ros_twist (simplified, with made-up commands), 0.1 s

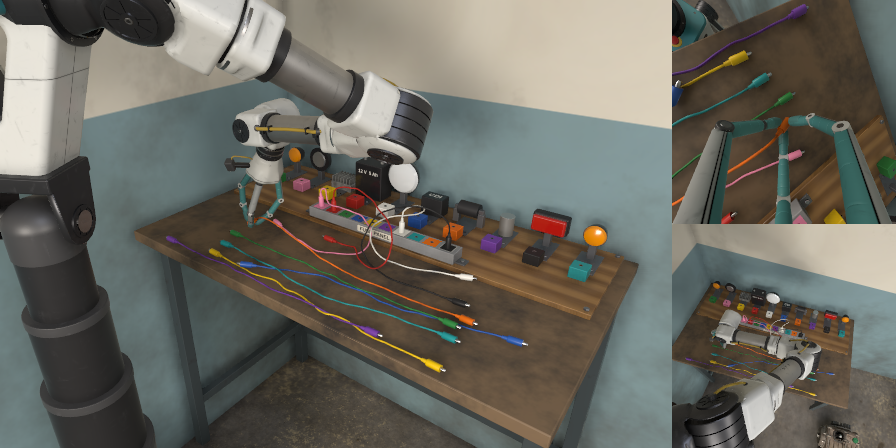R 499 -149 40, 19 32 -93, 98 -4 19, 10, tips 0 -10 198, 12 8 199, -9 5 198. Base. Camera -589 -516 608, 88 13 -46, 14 -99 -1

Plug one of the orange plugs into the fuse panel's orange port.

twist: {linear: {x: 0.000, y: 0.000, z: 0.000}, angular: {x: 0.00, y: 0.00, z: 0.00}}
gripper: {position: 0.000}
thumb: {thumb_x: 0.000, thumb_y: 0.000, thumb_z: 0.000}
index: {index_x: 0.000, index_y: 0.000, index_z: 0.000}
middle: {middle_x: 0.000, middle_y: 0.000, middle_z: 0.000}
cmd_vel: {linear: {x: 0.000, y: 0.000}, angular: {z: 0.00}}
